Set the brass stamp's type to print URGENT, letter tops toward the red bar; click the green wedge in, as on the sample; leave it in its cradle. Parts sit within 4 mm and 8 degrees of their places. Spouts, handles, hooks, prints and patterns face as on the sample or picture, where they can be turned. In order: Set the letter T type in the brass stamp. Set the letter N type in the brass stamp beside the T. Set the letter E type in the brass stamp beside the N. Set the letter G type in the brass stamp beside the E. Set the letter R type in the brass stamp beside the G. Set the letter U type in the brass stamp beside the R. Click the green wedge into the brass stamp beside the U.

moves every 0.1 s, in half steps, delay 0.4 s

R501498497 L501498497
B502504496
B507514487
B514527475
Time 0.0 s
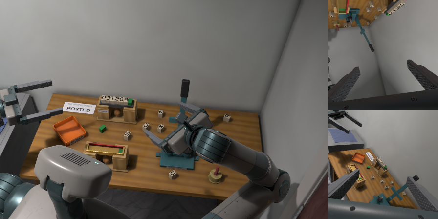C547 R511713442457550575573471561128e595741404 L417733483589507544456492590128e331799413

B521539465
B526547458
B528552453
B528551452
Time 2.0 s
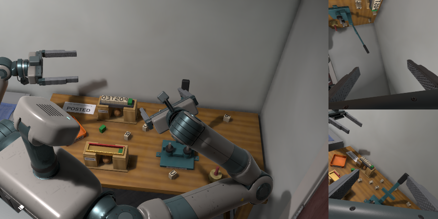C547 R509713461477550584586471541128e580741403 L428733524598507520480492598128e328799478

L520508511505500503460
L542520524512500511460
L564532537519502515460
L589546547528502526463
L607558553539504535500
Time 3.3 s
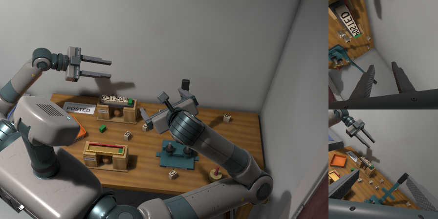C547 R509713461478550584586471541128e580741402 L462753540590538520503446584046e342784504

L605558517550540560500
L604558513547542560500
L603558511546546558500
L603558509541548557500
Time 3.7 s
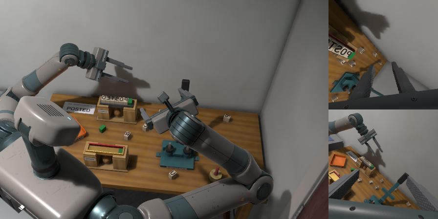C547 R509713461478550584587471541128e580741403 L480764545578559521536430561046e362776517

L604558507537552558500
L605558504533552556500
L606558500529554554500
L608560496526554554500e667446482
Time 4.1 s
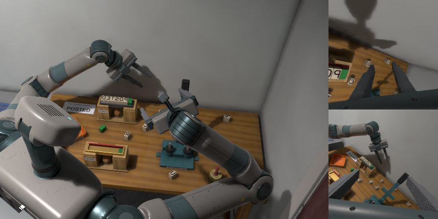C547 R509713461478550584587471541128e580741403 L498774548560577521571436529046e385767525

L611562494522554553500e674450465
L614566491518554548500
L610566486513548542500
L603564485509542537500
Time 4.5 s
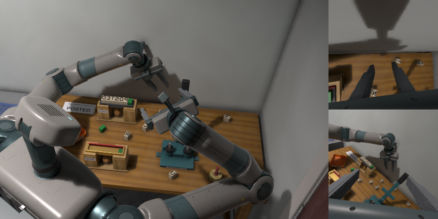C547 R509713461478550584587471541128e580741403 L516785549539590519592461494046e411757526

L595564484506536532500
L583566483505530524500
L565562486504522517500
L542550490
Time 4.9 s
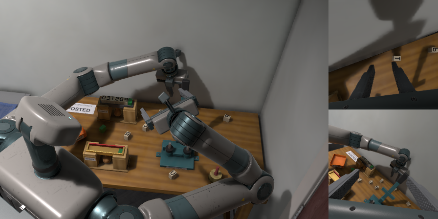C547 R509713460478550584587471541128e580741403 L535796547520596518593488465046e440748517

L520534496
hold
L500508497
hold
